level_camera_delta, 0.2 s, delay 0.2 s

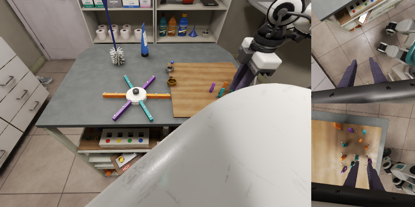R 292 360 362, -1 100 0, -3 0 -100, 27. L -328 272 17, 0 100 0, 95 0 -33, 40. Base. Head -42 50. Camera 450, 0 77 64, 100 0 0

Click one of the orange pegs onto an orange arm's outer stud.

R552532495500471499500 L500500500500500500500 B500500500 E501500
